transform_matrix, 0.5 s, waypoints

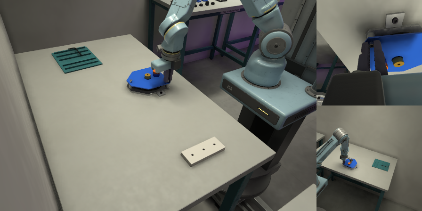R 448 -142 48, 0 0 -100, 99 10 0, 8. Base. Camera 924 502 543, -44 -65 -62, -85 52 6
matrix: -0.104 0.995 0.000 0.448 0.995 0.104 0.002 -0.142 0.002 0.000 -1.000 0.048; gripper: 0.008
base: 0.000 0.000 0.000

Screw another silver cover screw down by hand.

matrix: 0.871 0.491 -0.013 0.450 0.491 -0.871 -0.002 -0.137 -0.012 -0.005 -1.000 0.048; gripper: 0.000
